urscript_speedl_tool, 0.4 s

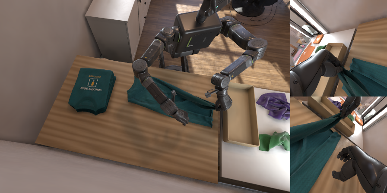R 214 967 270, -5 100 2, 97 5 -24, 47, tips 15 16 124, 21 78 125, 4 79 125, -12 79 121, -27 81 109. L 452 908 313, 0 100 0, -59 0 81, 0, tips 15 -43 124, 23 -53 127, 2 -47 125, -13 -47 121, -27 -49 109. Base. Camera 1070, -1 92 40, 100 1 0

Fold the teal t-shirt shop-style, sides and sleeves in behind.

speedl(in_tool([0.000, 0.000, 0.000, 0.00, 0.00, 0.00]), a=5) # right
rq_move(129) # right
set_thumb([0.000, 0.000, 0.000]) # right
set_index([0.000, 0.000, 0.000]) # right
set_middle([0.000, 0.000, 0.000]) # right
set_ring([0.000, 0.000, 0.000]) # right
set_little([0.000, 0.000, 0.000]) # right
speedl(in_tool([-0.023, 0.000, -0.001, 0.00, 0.00, 0.00]), a=5) # left
rq_move(255) # left
set_thumb([0.000, 0.000, 0.000]) # left
set_index([0.000, 0.000, 0.000]) # left
set_middle([0.000, 0.000, 0.000]) # left
set_ring([0.000, 0.000, 0.000]) # left
set_little([0.000, 0.000, 0.000]) # left
set_base([0.000, 0.000, 0.000])
